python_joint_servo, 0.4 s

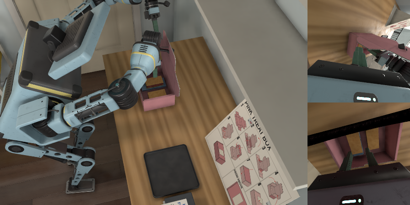R joints 143 2 -96 69 -72 93 -120, 555 33 124, 1 -2 -100, 11 -99 2, 39. L joints 130 50 -73 80 -58 84 -140, 599 235 193, 8 -66 -74, 7 -74 67, 0. Torso joints 278. Base. Camera 446 -999 1271, 6 59 -80, 99 -13 -3
right.servo_j([2.494, 0.034, -1.670, 1.201, -1.262, 1.617, -2.095])
right.gripper.move(0.039)
left.servo_j([2.262, 0.876, -1.278, 1.393, -1.011, 1.460, -2.446])
left.gripper.move(0.000)
torso.move(0.278)
base.move(0.000, 0.000, 0.000)

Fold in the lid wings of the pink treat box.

right.servo_j([2.514, 0.279, -1.657, 1.356, -1.268, 1.660, -2.177])
right.gripper.move(0.000)
left.servo_j([2.261, 0.877, -1.278, 1.394, -1.012, 1.458, -2.446])
